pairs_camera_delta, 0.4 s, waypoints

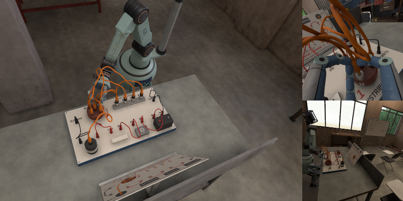R -294 7 1119, -14 90 -41, -71 20 67, 9, tips 0 -11 132, 10 12 133, -9 -3 130. Base. Camera 1047, 10 -61 -79

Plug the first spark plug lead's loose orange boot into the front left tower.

position x=+0 y=-3 z=+5 rotation rx=+0.2 ry=+0.2 rz=+0.0 grip=-9 thumb thumb_x=+0 thumb_y=+7 thumb_z=-4 index index_x=-11 index_y=-12 index_z=-7 middle middle_x=+9 middle_y=+3 middle_z=-5 | base forward=+0 left=+0 turn_left=+0.0
